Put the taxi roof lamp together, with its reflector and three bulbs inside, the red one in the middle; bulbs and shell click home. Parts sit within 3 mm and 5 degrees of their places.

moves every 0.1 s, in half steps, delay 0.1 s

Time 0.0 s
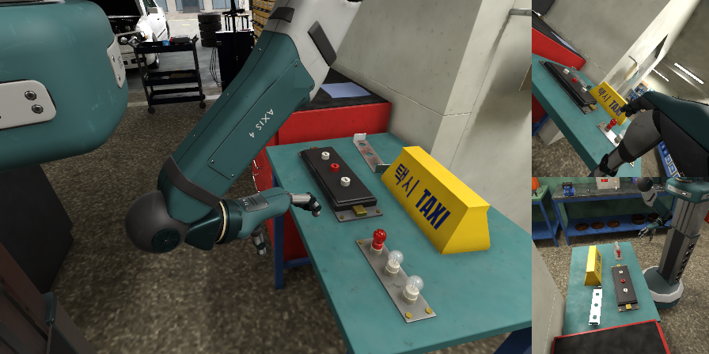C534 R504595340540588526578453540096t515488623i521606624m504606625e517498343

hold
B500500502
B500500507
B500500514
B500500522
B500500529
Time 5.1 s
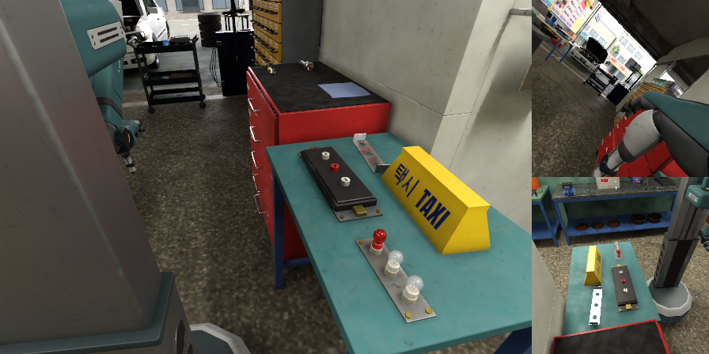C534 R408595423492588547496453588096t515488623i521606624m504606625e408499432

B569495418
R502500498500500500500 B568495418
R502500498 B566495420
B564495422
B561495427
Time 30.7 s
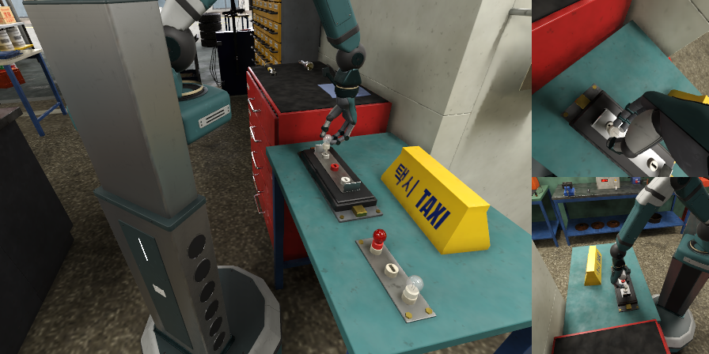C534 R543601447441580488579560516021t515529624i521564625m504565625e503470433

R502510502
R502514502
R500514500
R500514500
R500512500
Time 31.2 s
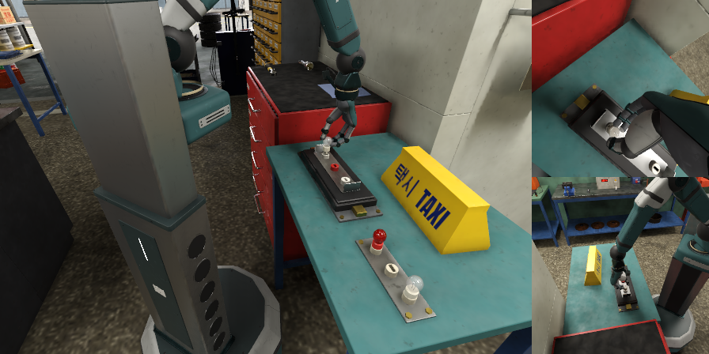C534 R544604447441580488578560516021t515529624i521564625m504565625e504471434

R500508500
hold
hold
hold
R500510500
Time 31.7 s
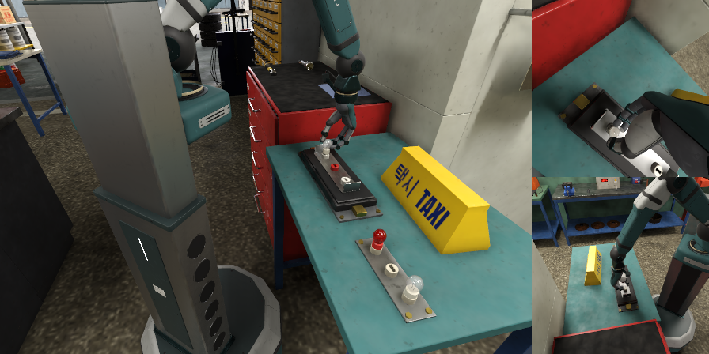C534 R544606447441580488579560516021t515529624i521564625m504565625e505472434

R498518498
R498520498
R498520498t501514497
R498520498t501517496i500497499m500498500
Rt502519495i500495498
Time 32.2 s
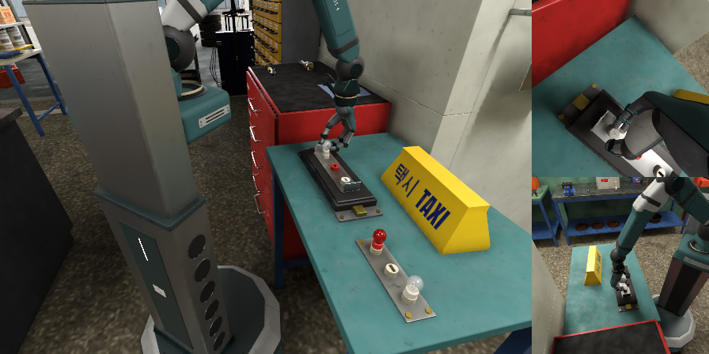C534 R544608447442580488579560516020t515524625i521559624m504561623e506474434

R494510498
R494502498
R496496498t501520495
R496494498m500498500
R498494498t500517495i499494498
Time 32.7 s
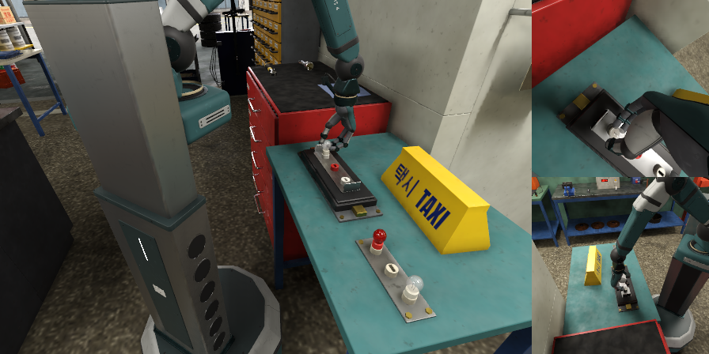C534 R543608447441580488579560516020t516527624i521561624m504563624e506474434

Rt500515496i499492498m501495499
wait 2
R500500500t500507498i500495498m500497499
Rt500500499i500500499m499500500
R500500498t500498500i500503500m499502500
R500498498t500496500i500505500m500505500
R500492498t499490500i500511501m500512501
R502484498t499490500i500514501m501512501
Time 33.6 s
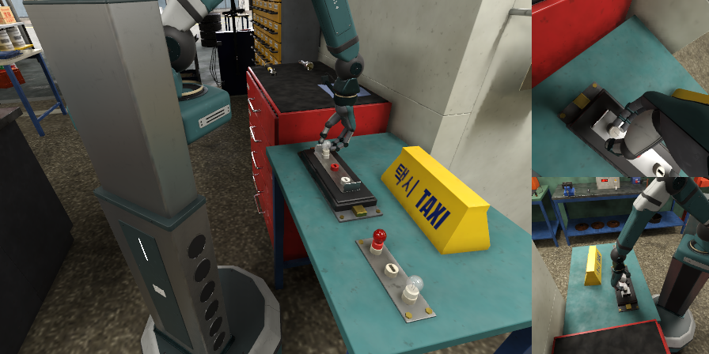C534 R543607447441580488579560516025t516525624i521565624m503566624e506473434

R504470492t499493500i500509501m500508501
R508460480500502502500t500498500
R513460452
R516468424500502500500
R518480394500504500500
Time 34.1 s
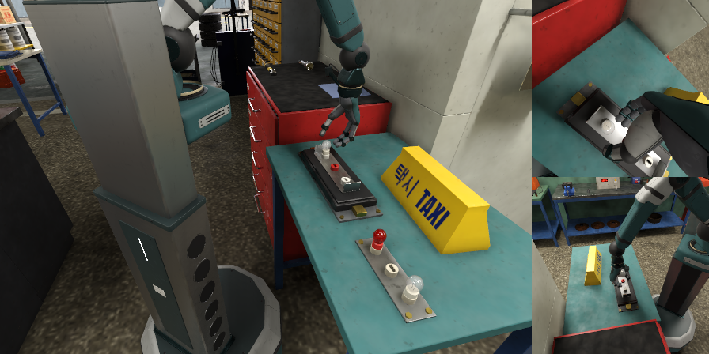C534 R545599442441580489578560515045t515516624i521577626m504577625e502469430

R519492374
R521500364500502500500
R521502364500502500500
R519500364
R519500364
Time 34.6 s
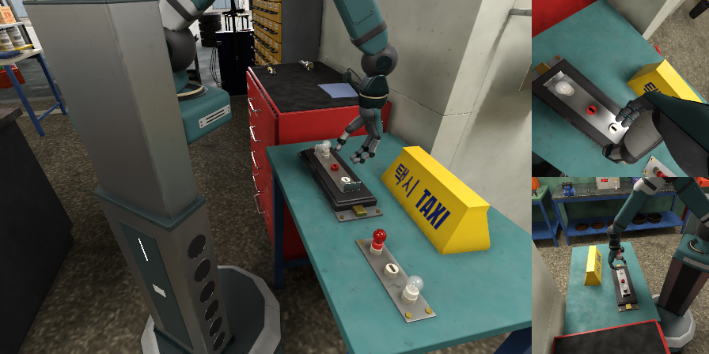C534 R550597410441580491579560513045t515516624i521577626m504577625e503469413

R521500362
R521502364500498500500
R521506368500496500500
R519512376500494500500
R514524398500494498500
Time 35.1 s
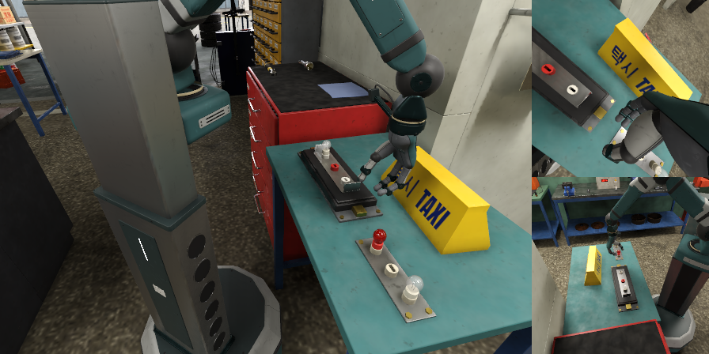C534 R555597375440580490578561513045t515516624i521577626m504577625e505476395

R510538424500496498500
R503550456
R498556480
R496552494
R496542498
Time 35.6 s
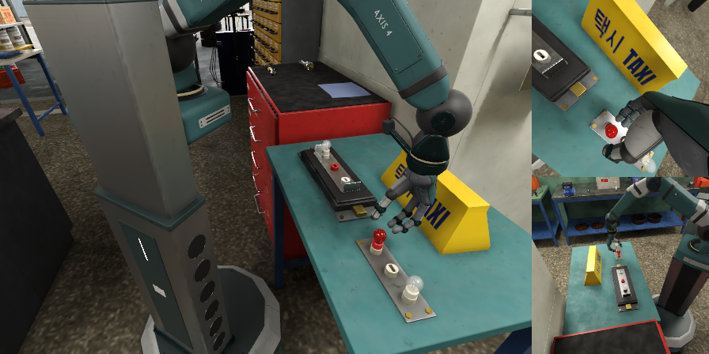C534 R557608357441580489578561515045t515516624i521577626m504577625e509488385

R494530500
R494518500
R498508500
R500502500
R500500500500500500500
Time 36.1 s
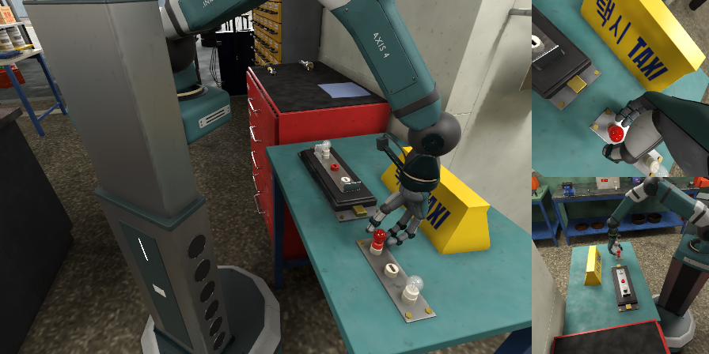C534 R556615356441580488578560515045t515516624i521577626m504577625e511492383

hold
Rt500507500i500494500m500494500
Rt500513500i500488500m500488500
Rt500512500i500487500m500488500
Rt500511500i500494500m500489500
Rt499500500i500494500m500494500
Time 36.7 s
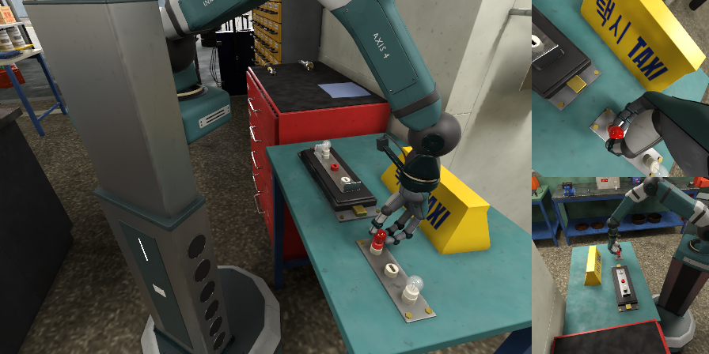C534 R556615356441580488578560515024t515527625i521565626m504566626e511492383

Rt500503499i499496499m501499499
Rt500509497i499493498m501498498
Rt501514496i499494497
Rt501512497m500497499
Rt501512497i500491498m500494498
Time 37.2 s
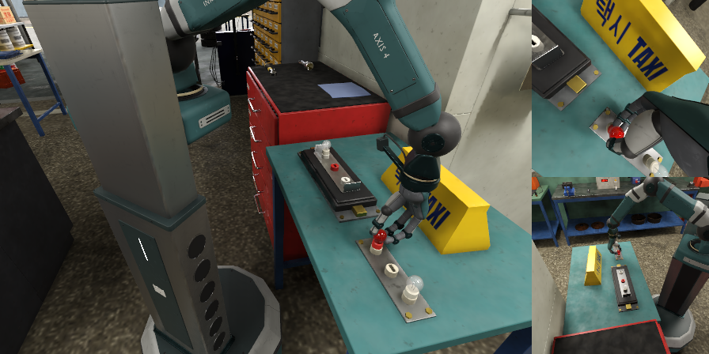C534 R556615356441580488578560515021t515528624i521564625m504565625e511492383

hold
hold
hold
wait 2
R500492500
R498484500
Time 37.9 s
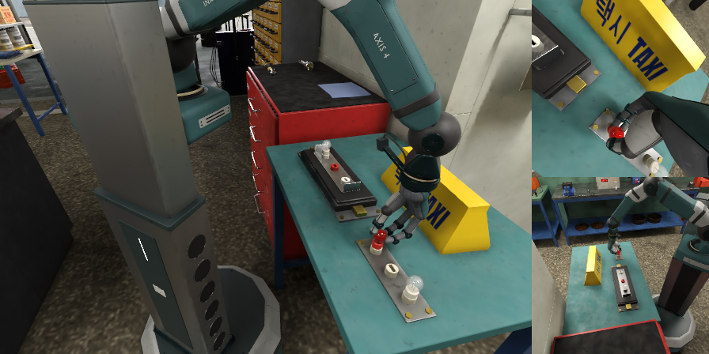C534 R556615356441580488578560515021t515528624i522563626m504565625e511492383

R498468500
R498454502
R500438512
R497432526500502500500
R495440552
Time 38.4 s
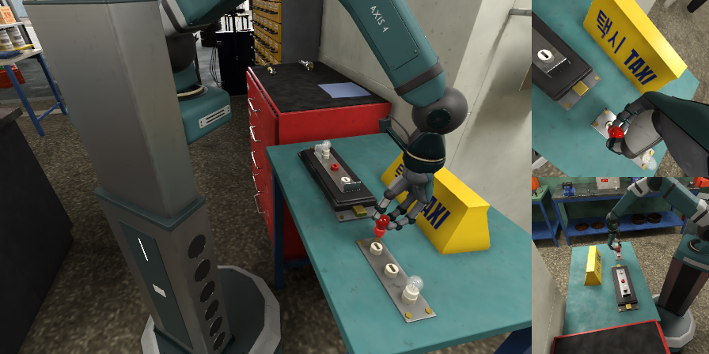C534 R556603358441580488579560515020t515528624i522563626m504565625e508485385

R490456580500504502500t502513497i499492497
R486474606t502514496i499491497
R485488622500504500500t502516496i499490497m500494498
R483498630t502517495i499489496
R483502634
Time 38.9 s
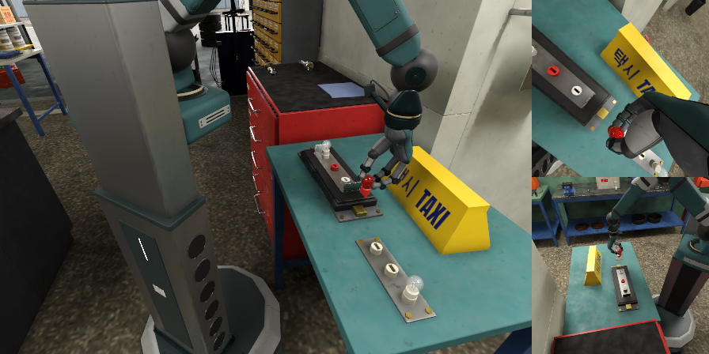C534 R553595383441580490579560513020t516529624i521563626m504565625e503472398

R483502634500500502500
R483502634500498502500
R483506626
R485512614500496500500
R490518590
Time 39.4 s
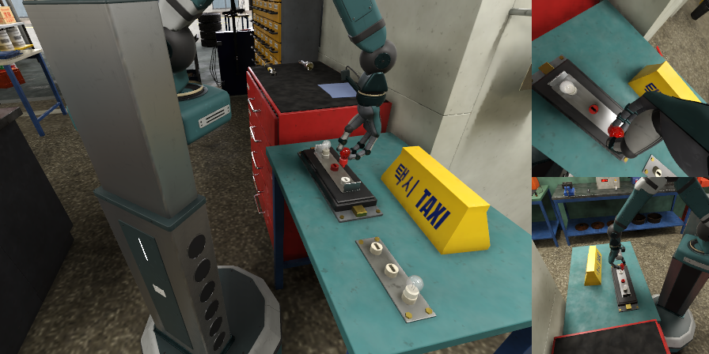C534 R548596417441580489579560514020t516529624i521563625m504565625e502468415

R493524562
R495522532500500500500
R498518512
R500510502t500511497i499492498m501495498
hold
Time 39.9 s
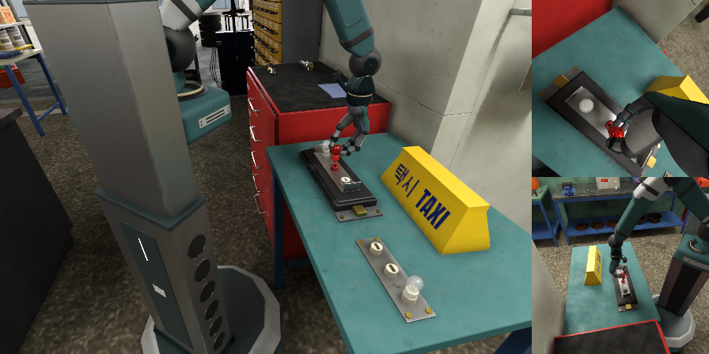C534 R547601429441580488578560515020t516529624i521563625m504565625e504470423

hold
R500500500
hold
R502506502
R504510504
R504514502
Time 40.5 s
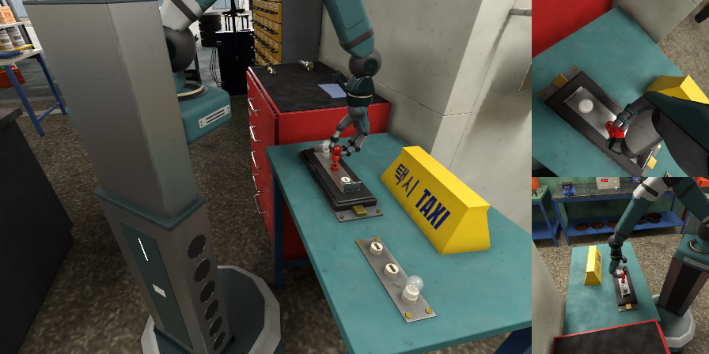C534 R547602429441580488578560515020t516528624i521563626m504565625e505470423

R500514500
R498514500
R498512500
R500508500
hold
